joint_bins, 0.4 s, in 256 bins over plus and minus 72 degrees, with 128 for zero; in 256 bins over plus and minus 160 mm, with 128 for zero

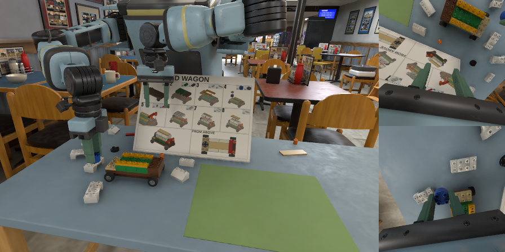R joints 104 13 -96 76 -100 79 -38, 543 -41 85, 1 0 -100, -98 -22 -1, 30. L joints 121 23 -100 127 -92 80 -57, 339 54 191, 1 -1 -100, 34 -94 1, 49. Torso joints 414. Base. Camera 982 383 401, -88 -29 -37, -32 95 2

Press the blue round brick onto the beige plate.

128 128 127 145 125 130 147 45 128 128 128 128 128 128 128 113 128 128 128 128
